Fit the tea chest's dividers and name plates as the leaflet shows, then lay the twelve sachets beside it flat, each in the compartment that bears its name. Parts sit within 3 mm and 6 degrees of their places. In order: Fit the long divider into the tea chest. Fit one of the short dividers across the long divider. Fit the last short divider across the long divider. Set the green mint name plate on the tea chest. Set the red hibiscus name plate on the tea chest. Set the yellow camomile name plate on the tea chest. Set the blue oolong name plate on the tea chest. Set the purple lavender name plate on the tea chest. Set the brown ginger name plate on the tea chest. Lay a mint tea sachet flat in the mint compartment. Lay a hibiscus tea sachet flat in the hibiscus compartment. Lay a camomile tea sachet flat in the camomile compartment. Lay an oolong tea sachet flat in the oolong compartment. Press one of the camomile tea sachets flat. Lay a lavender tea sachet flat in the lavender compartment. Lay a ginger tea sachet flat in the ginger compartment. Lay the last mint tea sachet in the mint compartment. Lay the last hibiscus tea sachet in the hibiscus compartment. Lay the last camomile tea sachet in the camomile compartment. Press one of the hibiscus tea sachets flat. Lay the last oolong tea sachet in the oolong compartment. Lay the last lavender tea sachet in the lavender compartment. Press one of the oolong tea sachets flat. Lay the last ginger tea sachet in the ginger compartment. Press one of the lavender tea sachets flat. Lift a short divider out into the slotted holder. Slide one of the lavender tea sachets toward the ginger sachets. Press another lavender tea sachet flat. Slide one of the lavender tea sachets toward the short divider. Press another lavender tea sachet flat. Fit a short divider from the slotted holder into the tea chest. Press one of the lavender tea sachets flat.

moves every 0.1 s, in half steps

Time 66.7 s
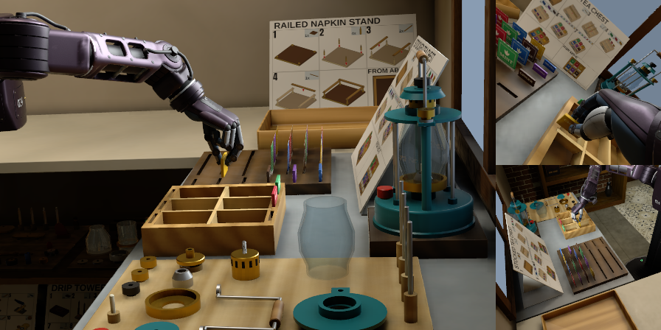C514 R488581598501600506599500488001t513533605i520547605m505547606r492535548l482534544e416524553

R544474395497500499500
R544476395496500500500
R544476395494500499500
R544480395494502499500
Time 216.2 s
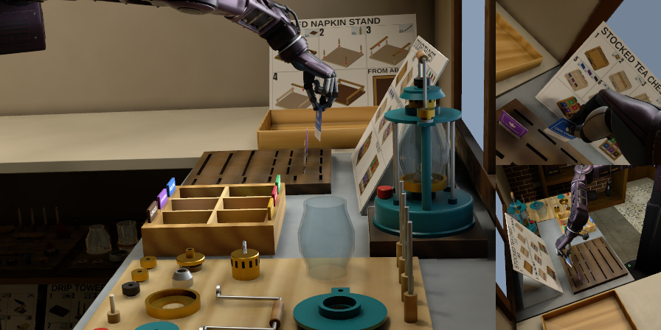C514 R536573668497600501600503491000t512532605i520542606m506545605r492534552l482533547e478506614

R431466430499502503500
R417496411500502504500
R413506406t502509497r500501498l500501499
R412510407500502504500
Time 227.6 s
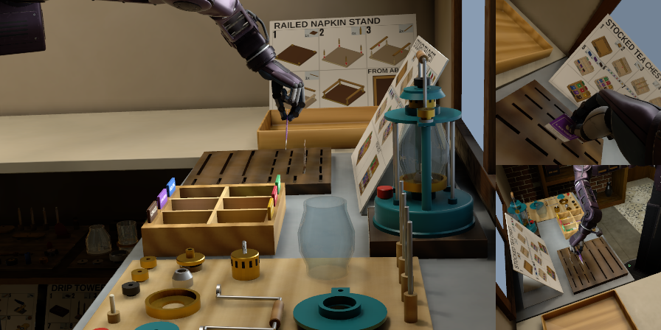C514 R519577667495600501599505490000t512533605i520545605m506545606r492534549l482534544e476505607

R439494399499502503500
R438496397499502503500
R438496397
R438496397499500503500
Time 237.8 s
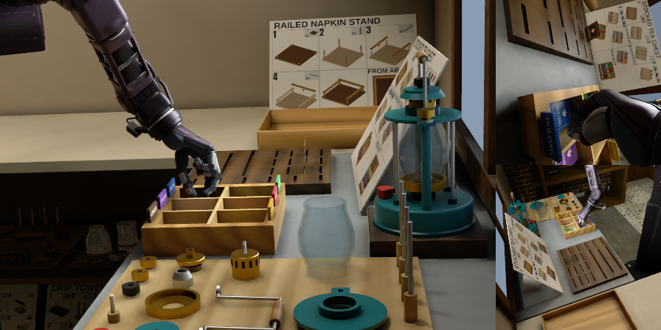C514 R475594592505591459592512536010t513529604i520553606m505550605r492534555l482533550e437498561

R500472500
hold
hold
R499500503
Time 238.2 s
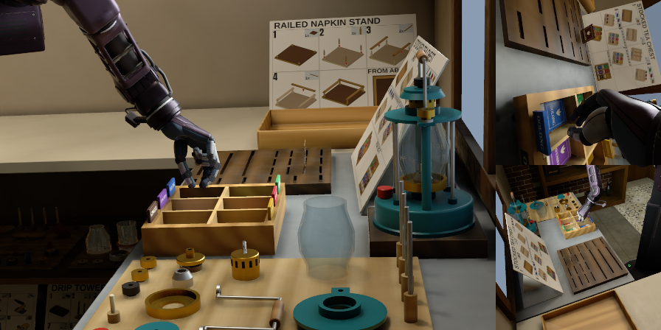C514 R475590592505591459592512537008t513529604i520550605m505550605r492534555l482533550e434497560

hold
Rt500497500i499502500m500503500
hold
hold
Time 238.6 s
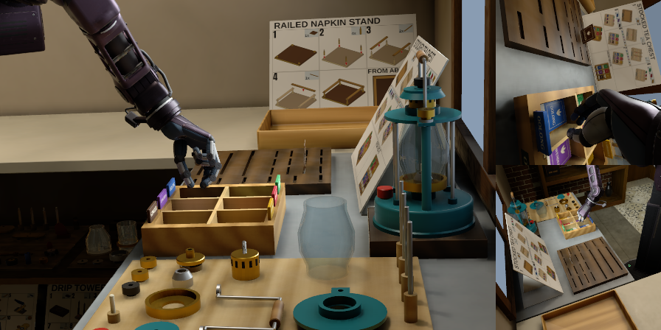C514 R475590592505591459592512536013t513526604i520552605m505552605r492534555l482533550e434497560

Ri500501500
Rt500498500i500503500m500502500
Rt500498500
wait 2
R504494507
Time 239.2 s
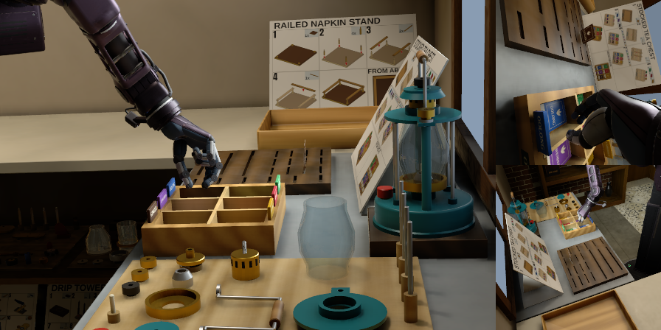C514 R475590592505591459592512536018t513524604i520555605m505554605r492534555l482533550e434497560

R510486512503502501500
R524478530504508500500
R544474550509514499500
R562476570511516498500
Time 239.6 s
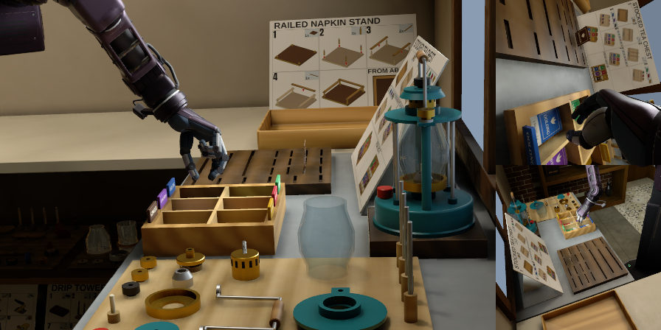C514 R479587597503592461594511533018t513524604i520555605m505554605r492534555l482533550e436497560

R572480582512520497500
R575482587513522499500
R576484589513522499500
R577486586513520499500
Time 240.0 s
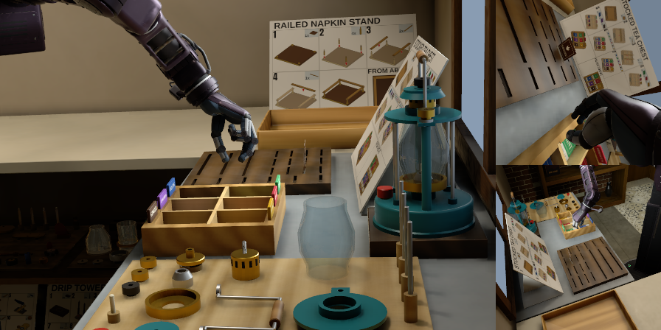C514 R493583612499595469598508520018t513524604i520555605m505554605r492534555l482533550e448503568

R575488587512520497500
R575488587515522497500
R576488589515522497500e565516572
R574488585513522499500
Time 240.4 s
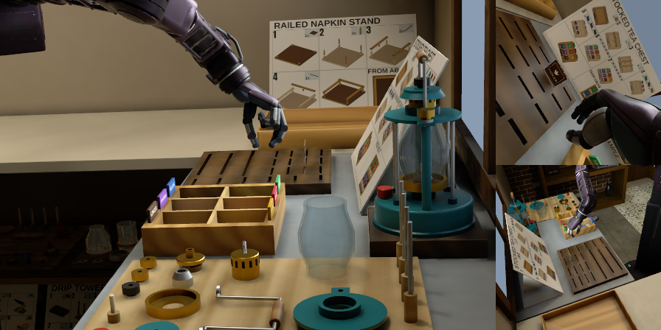C514 R507581629496598478600506507018t513524604i520555605m505554605r492534555l482533550e461507580

R573488584512520497500
R568492580512520497500
R565498575512518497500
R554506562511516498500
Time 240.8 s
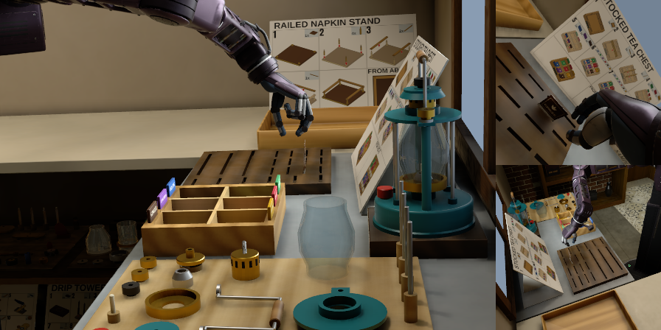C514 R521580644495599487600505494018t513524604i520555605m505554605r492534555l482533550e471510595

R539512546508512497500
R523514528
hold
hold
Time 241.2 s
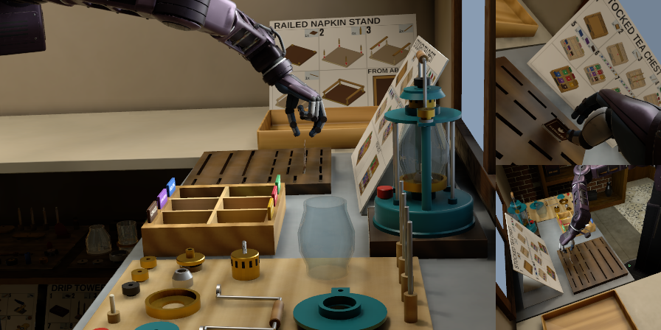C514 R527583651495599490599504489018t513524604i520555605m505554605r492534555l482533550e474513602

hold
hold
hold
R496498500500502500500
R494498499
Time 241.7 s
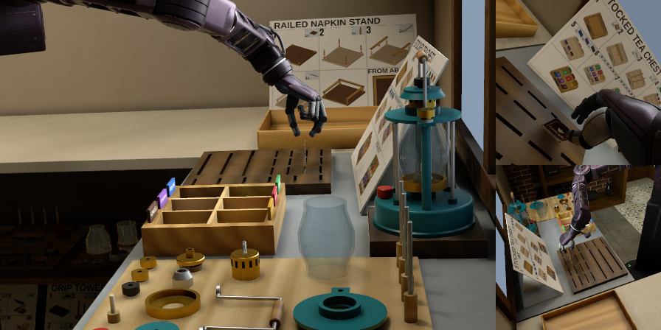C514 R527583651495599490599504489018t513524604i520555605m505554605r492534555l482533550e474513602

hold
hold
hold
R498512501500498500500e502498503
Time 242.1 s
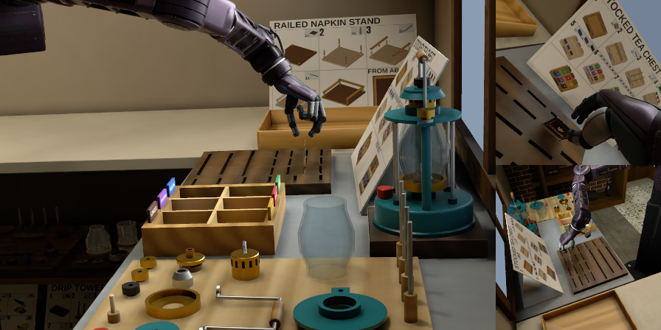C514 R526583651495599490599504488018t513524604i520555605m505554605r492534555l482533550e473513602

R498524501t500505500i500495500m500496500
R498532501
R498532501502498499500t500505500i500494500m500495500
R497520502t500505500i500494500m500495500
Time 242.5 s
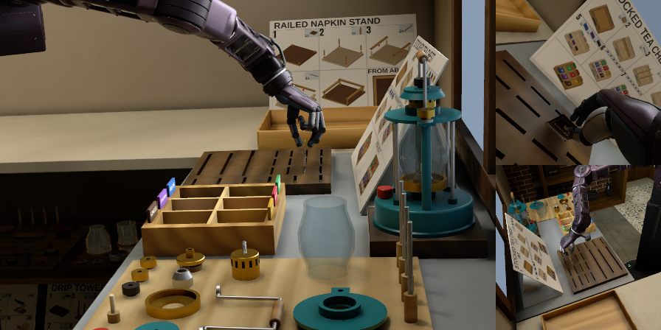C514 R526589651495599491599504490008t513529604i520549606m505550605r492534555l482533550e474514603

Rt500504500i500494500m500495500
R498500501t500504500i500494500m500495500
Rt500504500i500495499m500495500
Rt500502499i500497499m500499500
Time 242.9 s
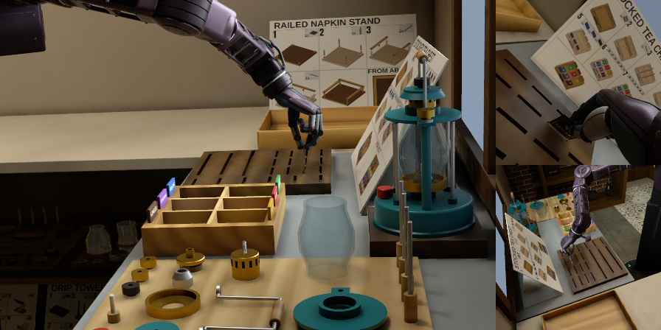C514 R526589651495600491599504490000t513531605i520544606m505545606r492534555l482533550e474515604

R498496501t501507497i499497498m500499498r500500499l500500499
R498482501t501509496i499497498m500499498r500500497l501500498
R496466498t501509497i499495498m500497498
R489452486l501500498
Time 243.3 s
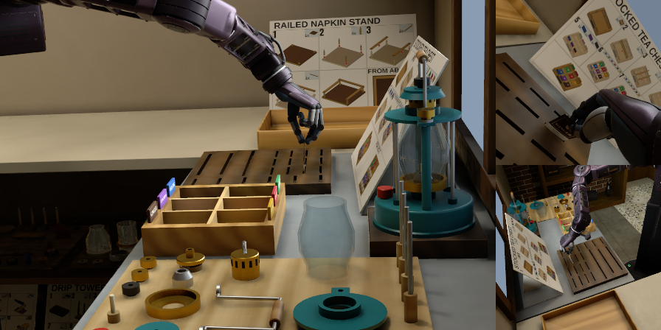C514 R526585651495600491599504490000t513533604i520545605m506546605r492534553l483533548e473514603

R476448470498500501500r500500498l500500498
R459452443r500500498l500500498
R444462420499500503500
R434474405r500500498l500501498
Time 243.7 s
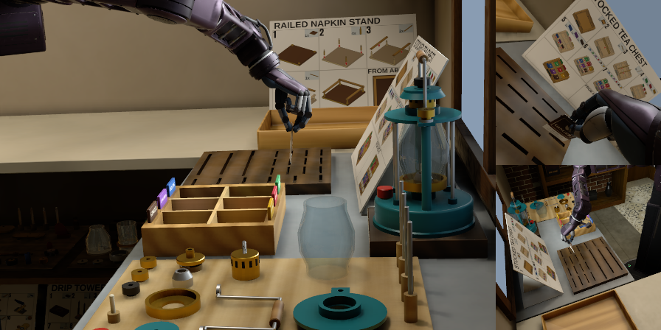C514 R519577639495599491599504490000t513533604i521544605m506545605r492533551l482533546e469509591

R429484398
R428490399500502504500
R428490399
R429490401r500501499l500501499
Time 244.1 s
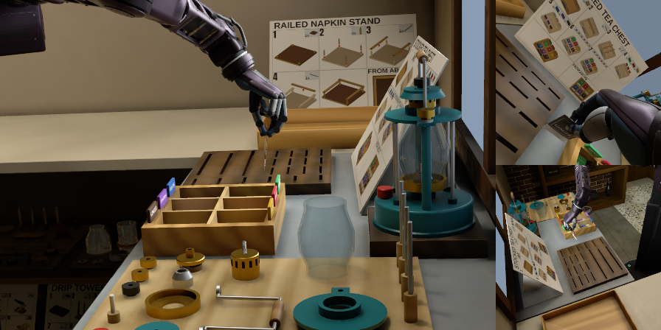C514 R505575620493599491599506489000t513533604i521544605m506545605r492533550l482534545e455504573

R429492398499500503500
R429492398
R429492398500500504500e397462443
R432492401500500504500r500501499e392466451
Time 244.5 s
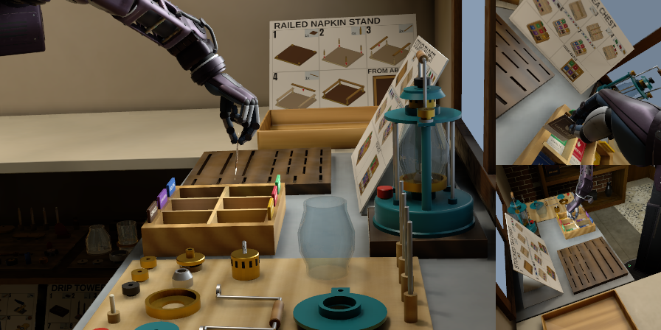C514 R492574600491599491599508489000t513533604i521544605m506545605r492534549l482535544e437497561

R431492400
R431492400499500503500
R431492400499500503500
R433492403500502504500
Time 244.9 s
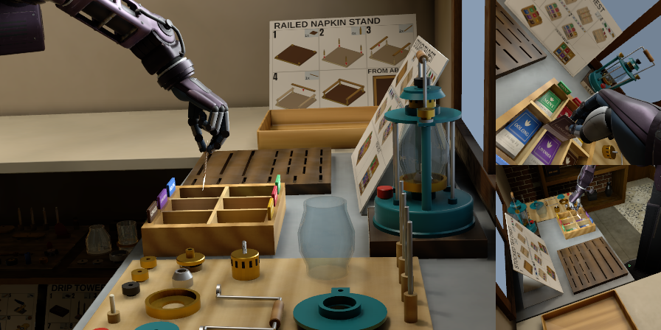C514 R479572581490599492599509490000t513533604i521544605m506545605r492535548l482535544e417489555

R437496405
R440504410499502503500
R445514419499500503500
R458524439
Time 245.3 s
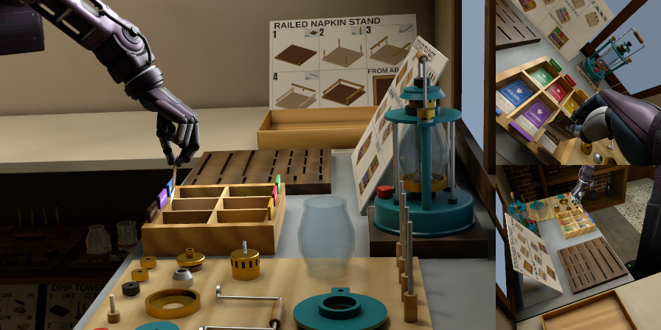C514 R468573564488599492599511489000t513533604i521544605m506545605r492535548l482535544e404482555

R473528462t502508498
R489522486
hold
hold
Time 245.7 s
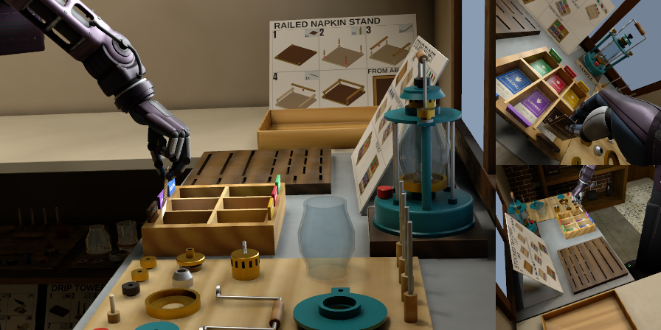C514 R466577560488599492599511489000t513533604i521544605m506546605r492535548l482535544e402483555

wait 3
R502500503
hold
R503500505
hold
hold
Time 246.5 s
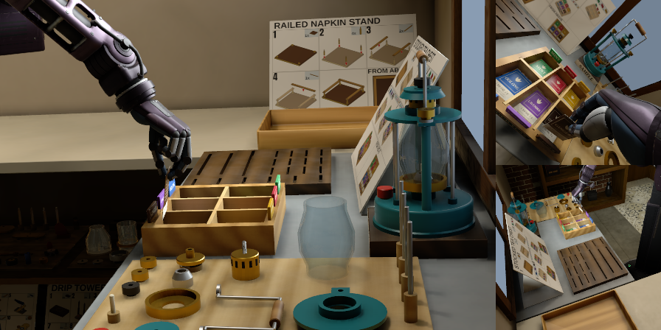C514 R466577561488599492599511489000t513533604i521544605m506546605r492535548l482535544e403483555

R501498502
R501498502498502501500
R499498503497510502500
R498500504496518500500e491522497
R499510503496516500500
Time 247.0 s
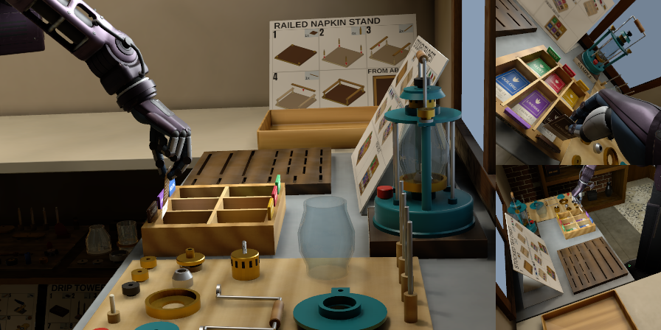C514 R466577560487599491598512485000t513533604i521544605m506546605r492535548l482535544e402484554

R502522503497506499500
R504536502498498501500
R507542503500496500500
R504538502500496500500
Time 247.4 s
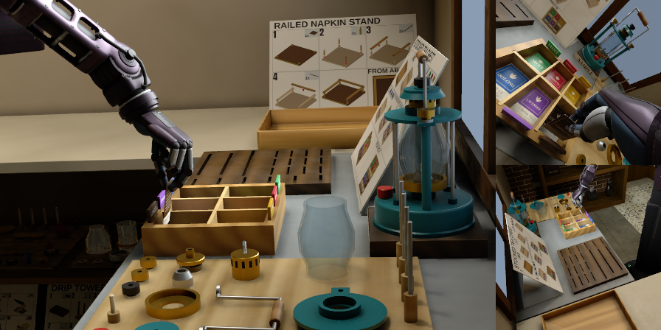C514 R466582560486599490597512481000t513533604i521544606m506546605r492535548l482535544e403490553

R502530503
R499518503
hold
hold
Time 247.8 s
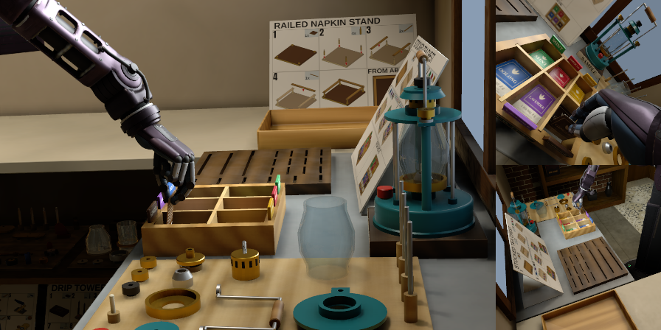C514 R467587560487599490598512482000t513533604i521544606m506546605r492535548l482535544e405493553

hold
R499500503
R499502503
hold
Rt502506498i498496499m499497499
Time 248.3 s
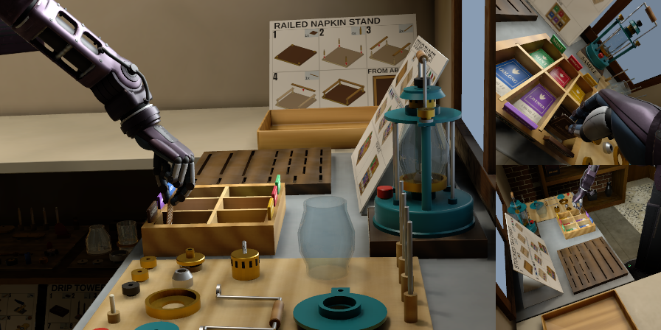C514 R467587561487599490598512482000t513533604i521544606m506546605r492535548l482535544e405493553

R501500502t501502500i499499500m500499500
Rt500499500i500501500m500501500
Rt500497500i501503500m501503500
Rt500495500i501506500m500505500
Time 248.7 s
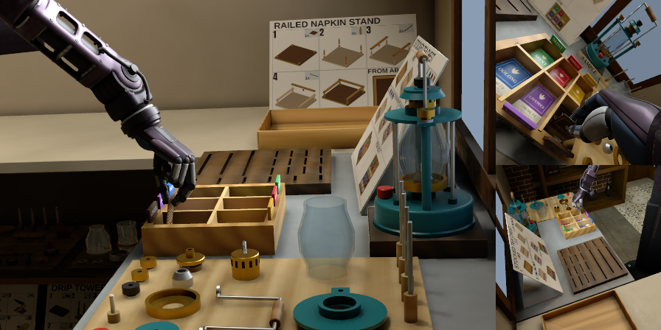C514 R467587560487599490598512482004t513531605i521547606m506548605r492535548l482535544e405493553

Rt500491500i500510500m500509500r500499503l500499502
Rt500493500i499508500m499506500l500498503
Rt500496500l500499502
Ri500501500r500500502l501499503
Rl501499502
Rr500500502l501499502
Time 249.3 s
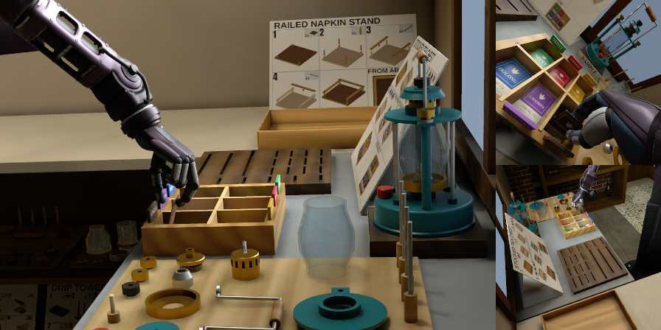C514 R467587560487599490598512482019t513524605i520555606m505554605r492534552l482533547e405493553

R501496502
R502492503t500502499i499498499r500500503l500501502
R502486503t500507498i499495499m500498499r500500502l500501501
R502480503t500505500m500495500r500500502l500501501
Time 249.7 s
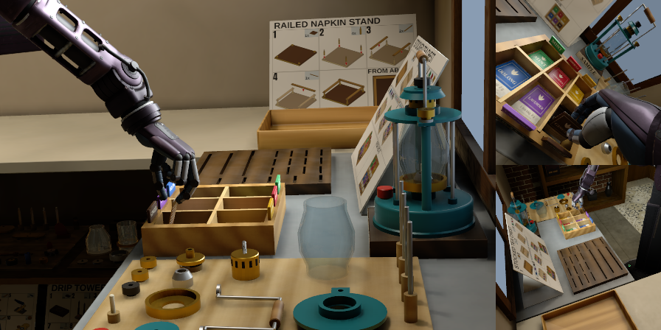C514 R467586560487599490598512482013t513527604i520552605m505553605r492534555l482533550e405492553

R501478502t500503500i500498500m500499500
R500476504498500501500t500505499i500498499m500498499r500500498l500500498
R503476515494500502500t499500500i500499500m500499500r499500500l500499500
R505478530488502503500t500504499i500498500m500497500r500500499l500500499
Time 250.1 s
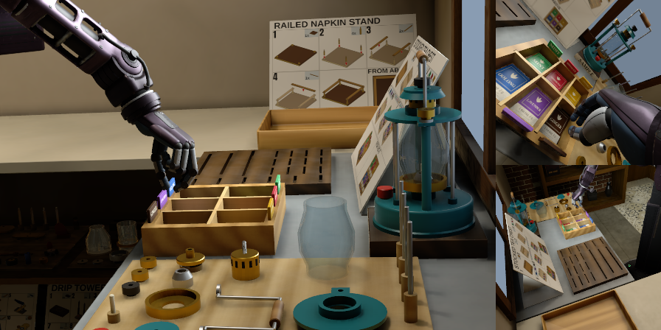C514 R467581562486598488598512482007t513530604i520550605m505551605r492534554l482533549e404489554

R512494552478504507500t500499501i500502501m500501501r500500501l500500501
R517512567469506508500t500504499i500499499m500499499r500500499l500501500
R519532571467506507500t500498501i500501500m500500501r500500501l500500501
R518544565470506505500m500499500
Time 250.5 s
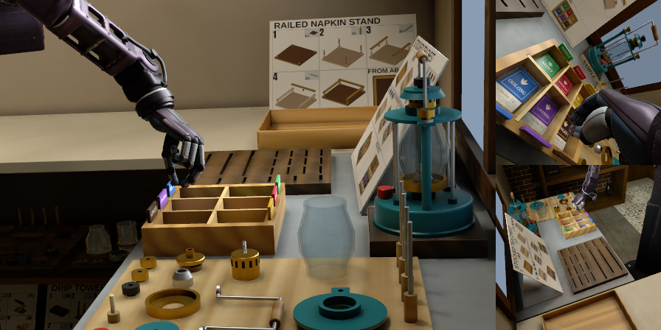C514 R470584572481594471596512476006t513532604i520549605m505550605r492534555l482533550e415495554

R511546543479504504500t500497501i500500501e605526523
R505540523e582514523
R501542509e562506522
R499546506e557510523
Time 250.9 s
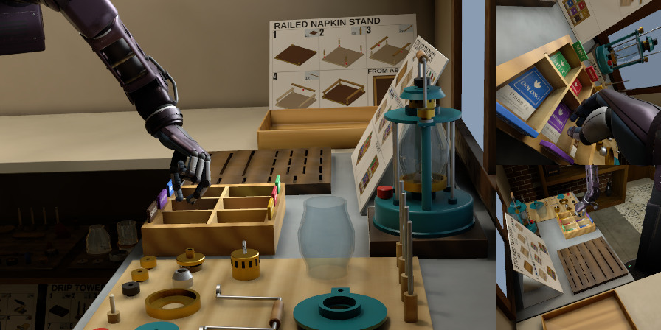C514 R471593576479591465596512474007t513529604i520549605m505549605r492534555l482533550e432498559

R498544504498500501500
R499536506
R500520504
R499508503
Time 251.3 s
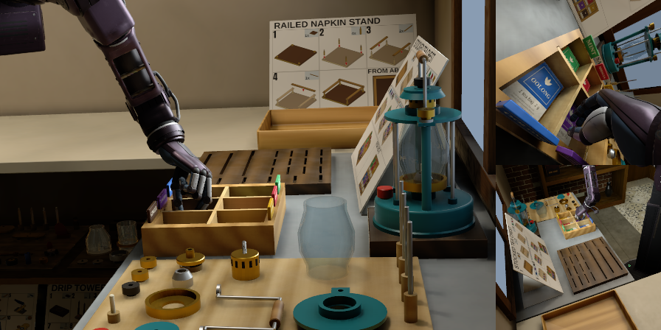C514 R471599577479591464596512474007t513529604i520549605m505549605r492534555l482533550e439501562

hold
hold
hold
R501506502500502500500
R500510500
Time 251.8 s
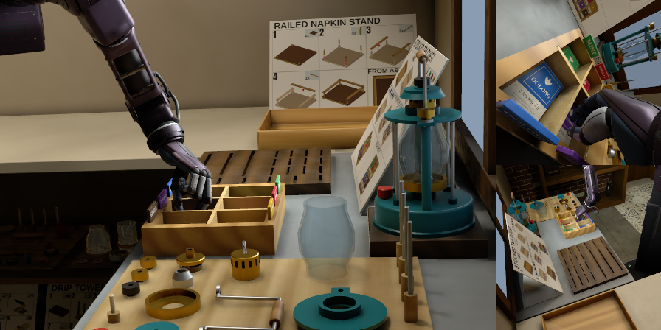C514 R471599577479591465596512474007t513529604i520549605m505549605r492534555l482533550e440501562

R498510501
R499504503
R499504503i501502500
R500504504500500500500
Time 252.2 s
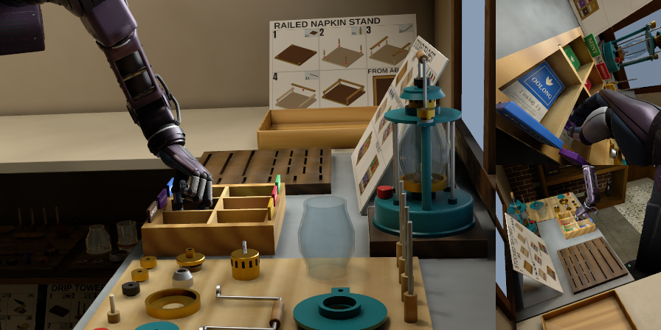C514 R471600577479591465596512473007t513529604i519548605m505549605r492534555l482533550e441501563

R502504506
R502502506
R503502505i501504502
R503502505
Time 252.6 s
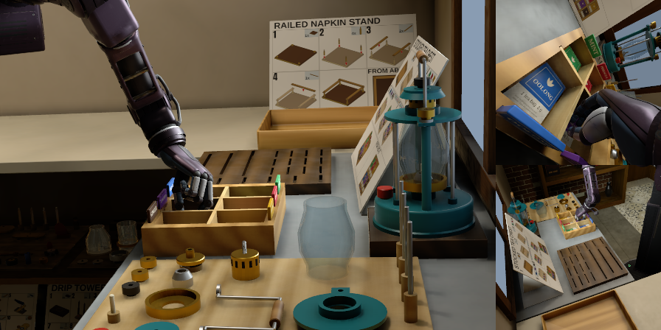C514 R471600577479591465596512473006t513529604i519547604m505549605r492534555l482533550e441502563

Ri501505502
R500500504i502507502
R500492504
R502482503i502508502
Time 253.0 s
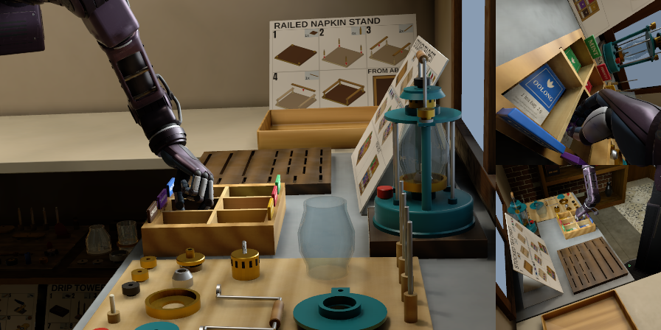C514 R471600578479591465596512473007t513529604i520549605m505549605r492534555l482533550e441502563

R501470502i501506502
R498460501i499499500
R498454501i499496499
R498458501
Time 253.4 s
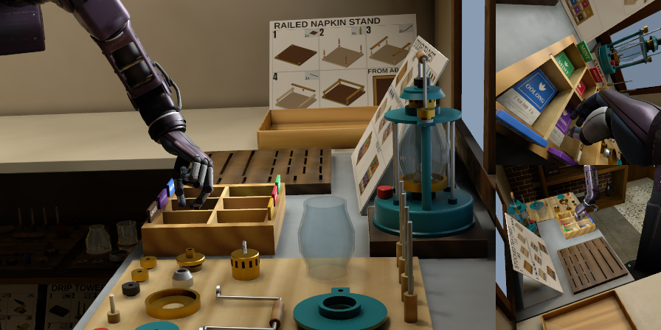C514 R472593578479591465596512473009t513529605i520552606m505549605r492534555l482533550e436499561

R499472503e486486493
Re497490499
hold
hold
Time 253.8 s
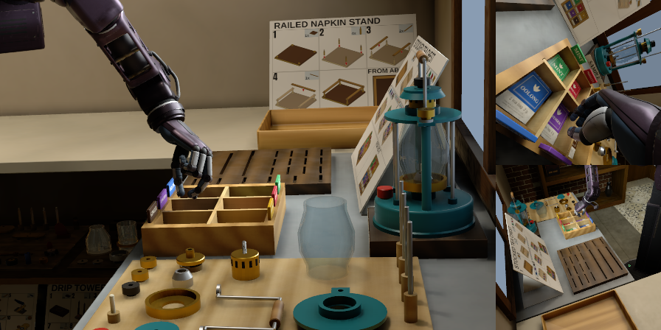C514 R472590578479591465596512473008t513529605i520550605m505549605r492534555l482533550e434497560

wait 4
R498500501
hold
hold
R499482503t500497500i500502500m500503500
R497466502502500499500t500494500i500505500m500506500
